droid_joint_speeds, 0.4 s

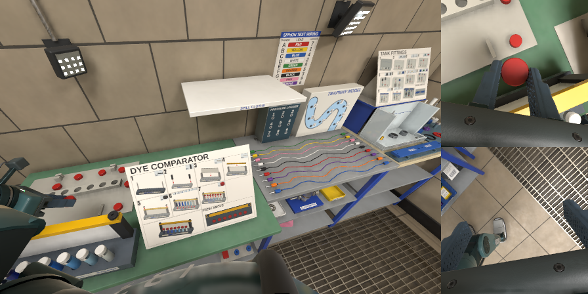R joints -67 48 21 135 -149 52 -152, 201 -369 863, 33 1 -94, -2 -100 -1, 110. L joints 76 129 -104 119 100 -33 -24, 245 539 1004, 54 -4 -84, -7 -100 1, 31. Torso joints 500. Base. Head 15 40. Camera 111 22 1437, 74 20 -64, 26 -97 0

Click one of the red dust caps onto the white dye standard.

[0.01, 0.00, 0.00, 0.00, 0.00, 0.00, 0.00, 0.00, -0.05, 0.43, -0.21, 0.55, 0.02, 0.01, -0.57, 1.00, 0.001, 0.000, 0.000, 0.000, 0.00, 0.00]
